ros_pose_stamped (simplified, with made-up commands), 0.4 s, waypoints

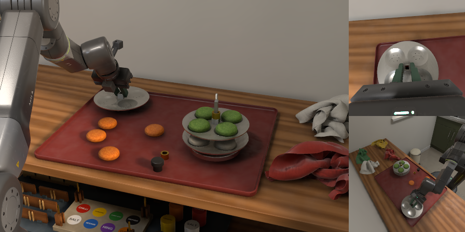R 38 795 53, 6 58 -81, 100 -9 0, 18. Base. Camera 502 -521 702, -19 86 -47, 98 21 -1
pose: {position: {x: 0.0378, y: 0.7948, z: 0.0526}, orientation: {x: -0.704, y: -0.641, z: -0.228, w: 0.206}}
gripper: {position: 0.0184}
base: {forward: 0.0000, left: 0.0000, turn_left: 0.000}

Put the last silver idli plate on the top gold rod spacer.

pose: {position: {x: 0.1386, y: 0.7301, z: 0.1362}, orientation: {x: -0.704, y: -0.640, z: -0.228, w: 0.206}}
gripper: {position: 0.0000}
base: {forward: -0.0002, left: -0.0001, turn_left: 0.000}
